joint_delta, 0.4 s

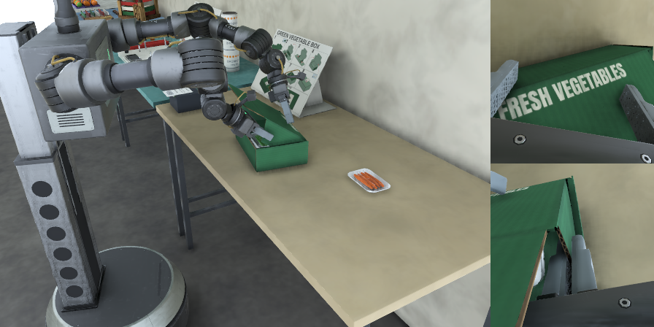R joints 105 25 -120 119 -54 -51 -13, 610 -157 939, 79 10 -61, 15 -99 3, 2. L joints 99 2 -119 54 -37 26 -33, 714 -14 922, 21 -47 -86, -26 -87 42, 105. Torso joints 688. Base. Camera 391 -1337 1517, 11 86 -49, 99 -14 -3

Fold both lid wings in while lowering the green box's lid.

R501497499498495505502524 L501501500501500499500500 B500500500
